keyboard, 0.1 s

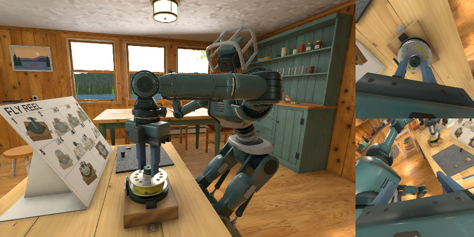R 12 18 1049, 25 43 -87, -96 23 -16, 110. L -75 202 402, 0 100 0, 83 0 -56, 34. Base. Camera 305, 0 18 98, 100 -1 0

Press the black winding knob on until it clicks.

L> a2 r10 w4 i1 q1
